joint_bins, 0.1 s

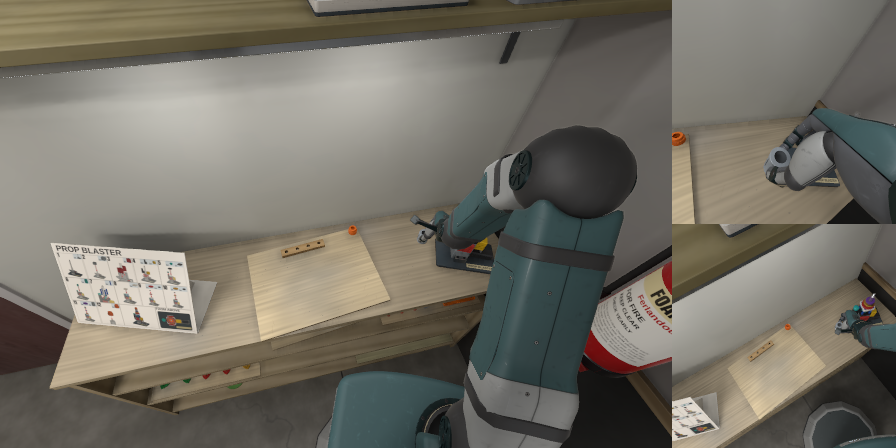R joints 1 34 124 -18 29, 584 23 219, 13 29 -95, 91 -40 0, 15, tips 15 26 124, 15 66 125, 6 44 63. Torso joints 781. Base. Head 11 51. Camera 14 187 927, 61 12 -78, 19 -98 0

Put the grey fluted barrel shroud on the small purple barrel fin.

135 125 120 140 128 0 128 128 128 128 128 128 128 128 128 128 128 128 128 128 128
